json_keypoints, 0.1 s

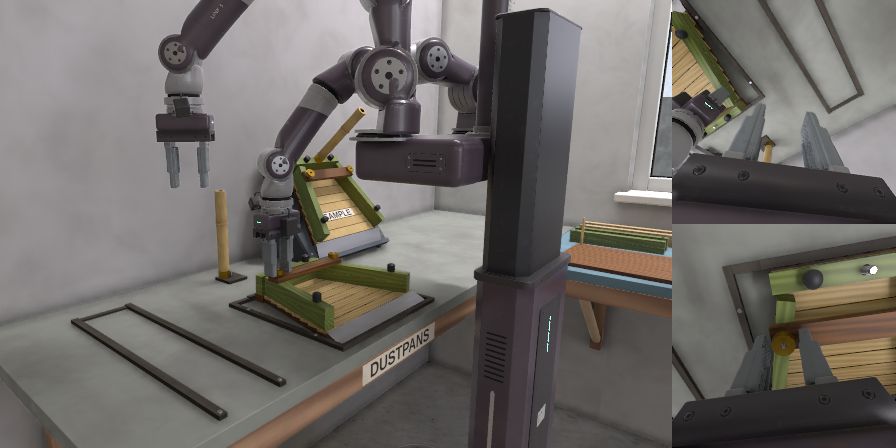R 279 268 90, 0 0 -100, 4 -100 0, 35. L 332 435 289, 1 -1 -100, 71 70 0, 43. Base. Camera -456 922 388, 64 -74 -20, -75 -66 0
{"right": {"points": [278.8, 267.3, 209.8, 278.2, 295.0, 89.9, 280.4, 240.1, 89.8]}, "left": {"points": [331.7, 435.6, 409.0, 354.9, 457.1, 289.0, 310.1, 412.6, 289.0]}, "base": [0.0, 0.0, 0.000]}

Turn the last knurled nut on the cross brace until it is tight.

{"right": {"points": [279.6, 266.8, 209.9, 265.6, 290.6, 89.9, 294.1, 243.7, 89.8]}, "left": {"points": [331.7, 435.5, 409.0, 354.9, 457.0, 289.0, 310.1, 412.5, 289.0]}, "base": [-0.1, -0.1, 0.000]}
